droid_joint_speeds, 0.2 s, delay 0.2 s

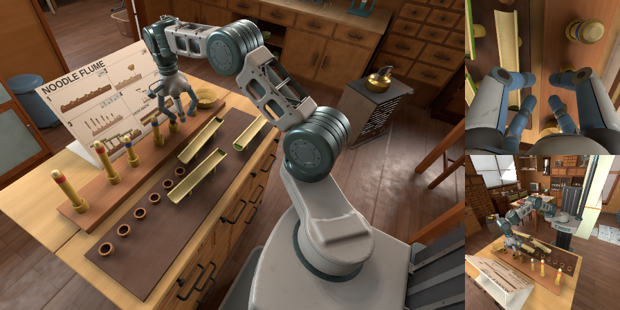R joints 44 -38 55 56 14 78 22, 645 -196 129, -17 -3 -99, 74 -66 -11, 36, tips 0 -27 157, 27 0 158, 0 27 157, -27 0 157. Torso joints 587. Base. Camera 153 318 694, 31 -59 -74, -85 -53 6

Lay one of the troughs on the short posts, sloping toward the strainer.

[-0.16, 0.15, -0.06, 0.15, 0.34, 0.01, -1.61, 0.78, 0.000, 0.000, 0.000, 0.000, 0.000, 0.000, 0.000, 0.000, 0.000, 0.000, 0.000, 0.000, 0.000, 0.000, 0.000, 0.00]
